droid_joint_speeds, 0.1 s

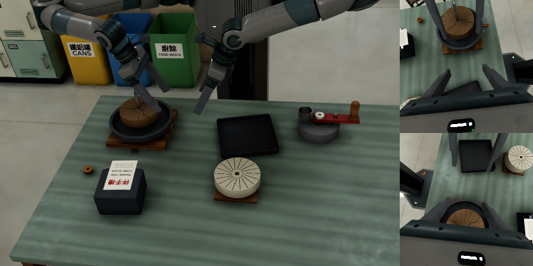R joints 95 59 -88 121 -72 70 -29, 505 -186 129, 0 46 -89, 100 1 0, 99. L joints 114 23 -112 116 -72 44 -5, 504 -56 131, 0 -45 -89, -100 -1 1, 99. Torso joints 599. Base. Camera 1606 221 961, -74 -19 -65, -18 98 -9

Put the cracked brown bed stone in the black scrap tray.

[-0.03, 0.38, 0.11, -0.25, 0.21, 0.29, -0.59, 0.23, -0.04, -0.51, 0.14, -0.42, 0.08, 0.05, 0.12, 0.22, -0.003, 0.000, 0.000, 0.00]
